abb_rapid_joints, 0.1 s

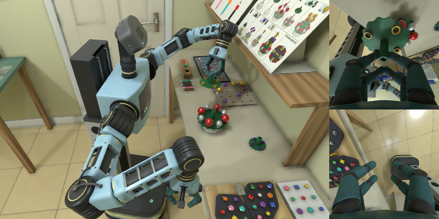R joints 139 96 -113 118 -81 116 26, 337 -421 937, 0 0 -100, -100 1 0, 32, tips 19 -24 131, 19 24 131, -19 23 131, -19 -24 131. L joints 108 56 -78 96 -46 103 26, 402 177 1034, -24 -46 -86, 88 -47 0, 14, tips 19 14 130, 19 -16 130, -19 -5 127, -19 5 126. Torso joints 544. Base. Camera 340 -765 1601, -13 74 -65, 99 17 0
T_ROB_R: MoveAbsJ [139.3,95.8,-112.5,118.2,-81.0,115.7,26.3], vmax, fine, tool0;
T_ROB_R: g_MoveTo 31.9;
T_ROB_R: Set_thumb [18.6,-24.0,130.9];
T_ROB_R: Set_index [18.6,24.1,130.9];
T_ROB_R: Set_middle [-18.6,23.5,130.8];
T_ROB_R: Set_ring [-18.6,-23.6,130.9];
T_ROB_L: MoveAbsJ [107.5,55.8,-78.4,95.6,-45.8,103.3,25.8], vmax, fine, tool0;
T_ROB_L: g_MoveTo 13.5;
T_ROB_L: Set_thumb [18.6,14.1,129.5];
T_ROB_L: Set_index [18.6,-15.7,130.5];
T_ROB_L: Set_middle [-18.6,-5.0,126.5];
T_ROB_L: Set_ring [-18.6,4.6,126.4];
Set_torso [543.6];
Set_base [0.0,0.0,0.0];

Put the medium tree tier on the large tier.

T_ROB_R: MoveAbsJ [139.3,95.8,-112.5,118.2,-81.0,115.6,26.2], vmax, fine, tool0;
T_ROB_R: g_MoveTo 31.5;
T_ROB_R: Set_thumb [18.2,-23.3,131.0];
T_ROB_R: Set_index [18.6,24.0,130.9];
T_ROB_R: Set_middle [-18.6,23.4,130.8];
T_ROB_R: Set_ring [-18.6,-23.2,130.9];
T_ROB_L: MoveAbsJ [111.6,42.4,-77.3,85.7,-45.1,103.7,31.3], vmax, fine, tool0;
T_ROB_L: g_MoveTo 0.0;
T_ROB_L: Set_thumb [18.6,-10.9,115.7];
T_ROB_L: Set_index [18.6,23.6,103.6];
T_ROB_L: Set_middle [-18.6,22.7,106.5];
T_ROB_L: Set_ring [-18.6,-23.0,106.4];
Set_base [0.0,0.1,0.0];
